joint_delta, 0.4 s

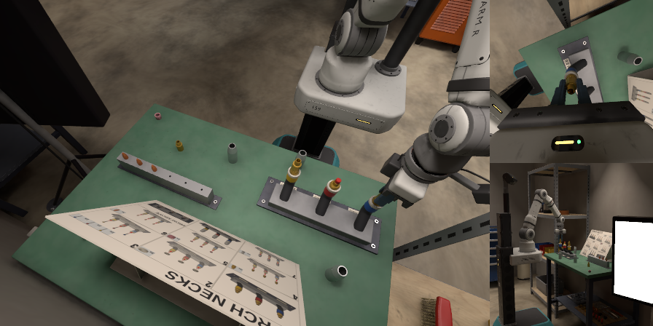R joints -20 21 117 0 42 -54, 486 153 151, -1 0 -100, 96 -29 -1, 20. Torso joints 515. Base. Camera 795 -57 609, -50 -19 -84, -38 93 1

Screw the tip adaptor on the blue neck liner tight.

R497502496498505983480
